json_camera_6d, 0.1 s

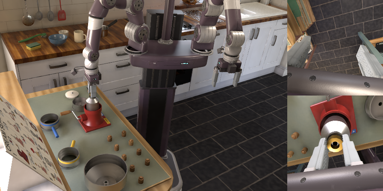R -270 -13 1512, -7 85 52, -43 -50 75, 31. L 382 -57 1357, -6 84 53, 99 -1 14, 94. Base. Camera 1012, 6 -84 -53
{"right": {"position": [-0.270, -0.013, 1.512], "rotation": [-0.900, 0.176, -0.399, -0.431, -0.498, 0.753], "gripper": 0.031}, "left": {"position": [0.382, -0.057, 1.357], "rotation": [-0.124, -0.537, 0.834, 0.990, -0.013, 0.139], "gripper": 0.094}, "base": [0.000, 0.000, 0.000]}

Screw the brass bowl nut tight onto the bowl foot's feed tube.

{"right": {"position": [-0.270, -0.013, 1.512], "rotation": [-0.900, 0.171, -0.402, -0.430, -0.503, 0.750], "gripper": 0.021}, "left": {"position": [0.382, -0.057, 1.357], "rotation": [-0.124, -0.538, 0.834, 0.990, -0.012, 0.140], "gripper": 0.094}, "base": [0.000, 0.000, 0.000]}
